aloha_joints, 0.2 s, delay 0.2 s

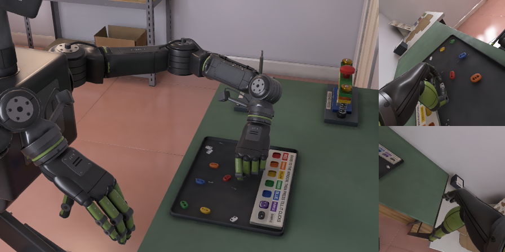R joints 114 72 -74 127 -92 95 -125, 384 -274 211, 0 0 -100, 100 0 0, 96, tips 15 -12 123, 21 106 124, 4 106 125, -13 107 122, -28 104 102. L joints 83 44 -82 75 119 -73 -66, 529 189 11, 1 -3 -100, 1 100 -3, 6, tips 18 -32 107, 18 -60 108, 6 -45 63, -10 -42 56, -22 -42 51. Torso joints 247. Base. Camera 745 -843 789, -28 81 -52, 94 33 0
[1.446, 0.776, -1.429, 1.303, 2.073, -1.278, -1.147, 0.06, 0.018, -0.032, 0.107, 0.018, -0.060, 0.108, 0.006, -0.045, 0.063, -0.010, -0.042, 0.056, -0.022, -0.042, 0.051, 1.982, 1.256, -1.296, 2.224, -1.602, 1.654, -2.188, 1.00, 0.015, -0.012, 0.123, 0.021, 0.106, 0.124, 0.004, 0.106, 0.125, -0.013, 0.107, 0.122, -0.028, 0.104, 0.102, 0.247, 0.000, 0.000, 0.000]

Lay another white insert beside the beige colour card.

[1.457, 0.718, -1.418, 1.159, 2.057, -1.296, -1.146, 0.00, 0.018, -0.036, 0.105, 0.019, -0.055, 0.106, 0.006, -0.044, 0.062, -0.010, -0.042, 0.056, -0.021, -0.041, 0.052, 1.983, 1.257, -1.296, 2.226, -1.601, 1.654, -2.188, 1.00, 0.015, -0.012, 0.123, 0.021, 0.106, 0.124, 0.004, 0.106, 0.125, -0.013, 0.107, 0.122, -0.028, 0.104, 0.102, 0.247, 0.000, 0.000, 0.000]
